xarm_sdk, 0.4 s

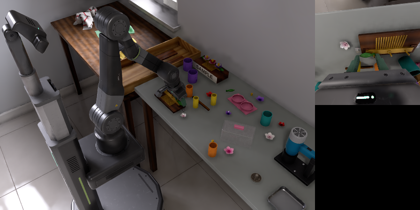R 448 -42 42, 31 0 -95, 0 100 0, 49. Base. Camera -240 -916 1068, 39 62 -69, 82 -57 -5
arm.set_servo_cartesian([448.4, -41.5, 41.9, 179.9, 18.0, 179.7])
arm.set_gripper_position(377)
base.move(0.0, 0.0, 0.0)

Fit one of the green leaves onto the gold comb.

arm.set_servo_cartesian([448.5, -41.6, 37.4, 179.9, 18.0, 179.7])
arm.set_gripper_position(493)
base.move(-0.1, -0.2, 0.0)
